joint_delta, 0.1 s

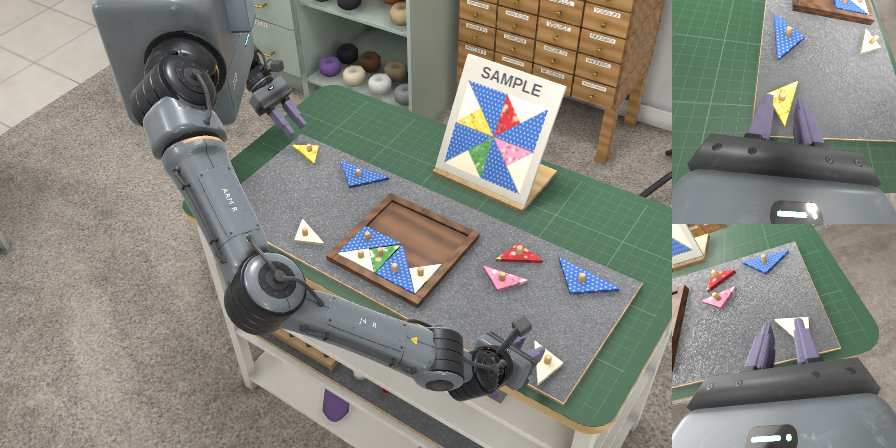R joints 44 56 -72 63 -21 31 -133, 599 -366 80, 53 64 -55, 77 -64 0, 30. L joints 1 83 -113 120 55 9 -150, 105 300 72, 61 -50 -62, -64 -77 0, 30. Torso joints 491. Base. Camera 420 -1189 1217, -12 70 -70, 99 7 -9

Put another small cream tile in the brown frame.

R524468483422487538483500 B500500500
